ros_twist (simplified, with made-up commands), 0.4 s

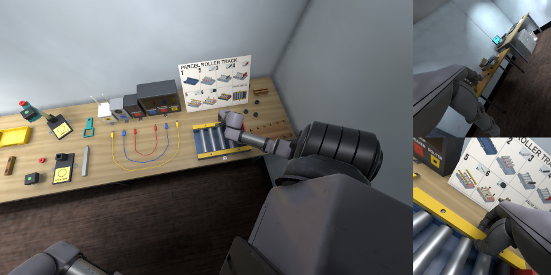R 332 -478 66, 1 8 -100, 65 -75 -5, 18, tips 15 30 124, 22 63 125, 5 62 125, -12 43 56, -28 40 51. L 436 495 297, -26 37 -89, 11 -91 -41, 96, tips 15 12 123, 26 -105 124, 5 -106 125, -16 -106 122, -40 -102 103. Base. Head -60 68. Camera 188 -49 924, 19 -32 -93, -87 -50 0

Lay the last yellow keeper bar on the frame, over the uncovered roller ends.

right_twist: {linear: {x: 0.000, y: 0.000, z: -0.011}, angular: {x: 0.00, y: 0.00, z: 0.00}}
right_gripper: {position: 0.003}
right_thumb: {thumb_x: -0.008, thumb_y: -0.041, thumb_z: 0.023}
right_index: {index_x: 0.000, index_y: 0.020, index_z: 0.010}
right_middle: {middle_x: 0.000, middle_y: 0.022, middle_z: 0.012}
right_ring: {ring_x: 0.000, ring_y: 0.000, ring_z: 0.000}
right_little: {little_x: 0.000, little_y: 0.000, little_z: 0.000}
left_twist: {linear: {x: 0.000, y: 0.000, z: 0.000}, angular: {x: 0.00, y: 0.00, z: 0.00}}
left_gripper: {position: 0.096}
left_thumb: {thumb_x: 0.000, thumb_y: 0.000, thumb_z: 0.000}
left_index: {index_x: 0.000, index_y: 0.000, index_z: 0.000}
left_middle: {middle_x: 0.000, middle_y: 0.000, middle_z: 0.000}
left_ring: {ring_x: 0.000, ring_y: 0.000, ring_z: 0.000}
left_little: {little_x: 0.000, little_y: 0.000, little_z: 0.000}
cmd_vel: {linear: {x: 0.000, y: 0.000}, angular: {z: 0.000}}
head: {pan: 0.00, tilt: 0.00}
